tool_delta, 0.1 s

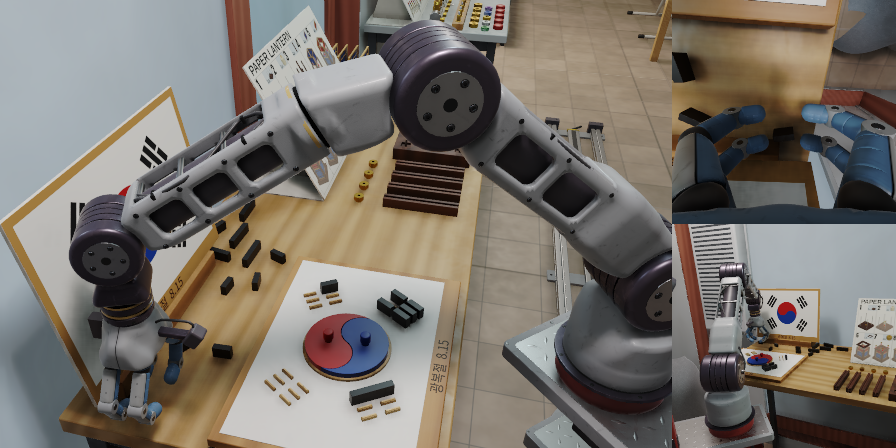R -240 643 540, 0 100 0, -16 0 -99, 35, tips 18 -26 131, 18 26 131, -18 26 131, -18 -26 131. Base. Camera 666, 0 57 82, 100 0 0

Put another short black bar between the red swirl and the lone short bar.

R500500502500500500499t500501500i500500500m500500500r500500500 B500500500
